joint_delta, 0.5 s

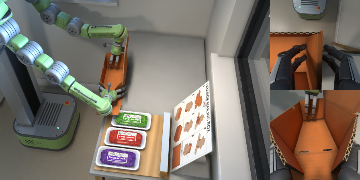R joints 18 51 1 17 103 -120 15, 610 -135 813, -1 92 -39, 100 1 -1, 126, tips 19 -82 141, 18 76 143, -18 80 143, -18 -76 144. L joints -10 32 24 48 67 -152 -14, 579 99 821, -19 -1 -98, -3 100 0, 46, tips 19 31 147, 18 -31 147, -18 -32 147, -18 30 147. Torso joints 652. Base. Camera 888 -1263 2104, -8 66 -75, 99 13 1

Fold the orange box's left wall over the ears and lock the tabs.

R500499502501500499499499t500501501i500490503m500498501r500508503 L499507495490498499500499t500499500i500501500m500503500r500501500 B500500500
